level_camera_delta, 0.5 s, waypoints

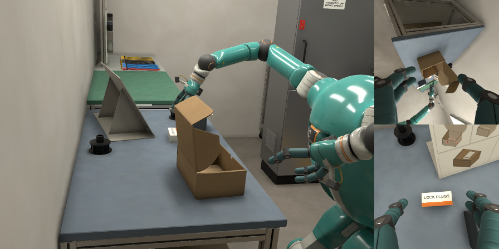R -19 442 1534, -47 88 -6, -12 0 99, 115, tips 0 -66 146, 12 66 147, -12 65 147. L 262 373 844, -59 56 58, -80 -50 -33, 82, tips 0 51 146, 12 -48 147, -12 -49 147. Base. Camera 566, 1 31 95, 100 -5 0

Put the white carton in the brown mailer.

R493537497500499500502t500499500i500501500m500500500 L500500500500500500499t500500500i500500500m500500500 B500500500
